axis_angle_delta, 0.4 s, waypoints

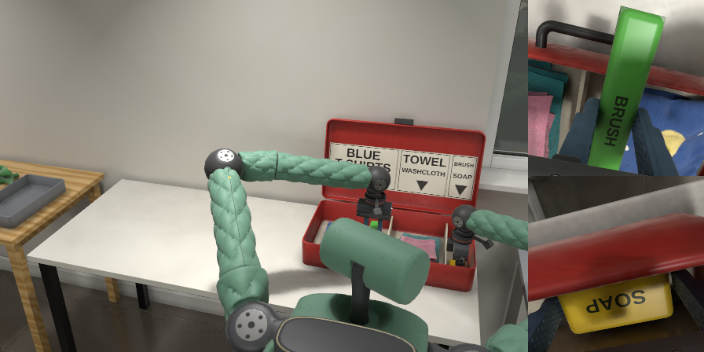R 802 -233 31, 0 0 -100, -100 -1 0, 98. L 734 58 165, 0 1 -100, -1 100 1, 31. Base. Camera -812 -110 1146, 84 30 -44, 33 -95 -3

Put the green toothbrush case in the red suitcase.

right position: 0.1 -0.1 9.6; rotation: -0.32 -0.95 -0.02 0.1
left position: 0.0 0.1 0.0; rotation: -0.50 -0.87 -0.02 0.4; gripper: 2.9
base: 0.0 0.0 0.0
